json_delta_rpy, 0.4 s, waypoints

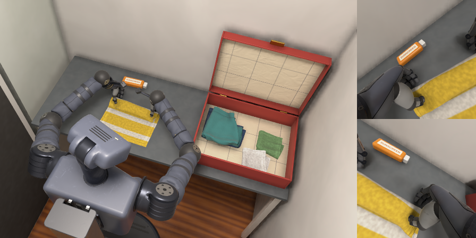R 625 9 22, -24 13 -96, 97 -4 -24, 39, tips 15 20 124, 21 74 125, 4 74 125, -12 74 122, -27 76 109. L 635 217 25, -25 -11 -96, -97 4 25, 38, tips 15 -20 125, 21 -73 125, 4 -74 125, -12 -74 122, -27 -76 110. Base. Camera -316 -331 1484, 54 12 -83, 31 -95 7

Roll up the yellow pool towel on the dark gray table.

{"right": {"position": {"x": 0.8, "y": -0.1, "z": -0.8}, "rotation": {"roll": 0.0, "pitch": -0.2, "yaw": -0.1}, "grip": 0.39, "thumb": {"thumb_x": 0.3, "thumb_y": 1.6, "thumb_z": 0.4}, "index": {"index_x": 0.0, "index_y": 0.1, "index_z": 0.0}, "middle": {"middle_x": 0.0, "middle_y": 0.1, "middle_z": 0.0}, "ring": {"ring_x": 0.0, "ring_y": 0.1, "ring_z": 0.0}, "little": {"little_x": 0.1, "little_y": 0.2, "little_z": 0.0}}, "left": {"position": {"x": -0.2, "y": -0.3, "z": -3.5}, "rotation": {"roll": 0.1, "pitch": -0.2, "yaw": 0.0}, "thumb": {"thumb_x": 0.1, "thumb_y": 0.0, "thumb_z": -0.8}, "index": {"index_x": 0.0, "index_y": -0.1, "index_z": 0.0}, "middle": {"middle_x": 0.0, "middle_y": -0.1, "middle_z": 0.0}, "ring": {"ring_x": 0.0, "ring_y": -0.1, "ring_z": 0.0}, "little": {"little_x": 0.0, "little_y": -0.2, "little_z": 0.0}}, "base": {"forward": -0.1, "left": 0.0, "turn_left": 0.0}}
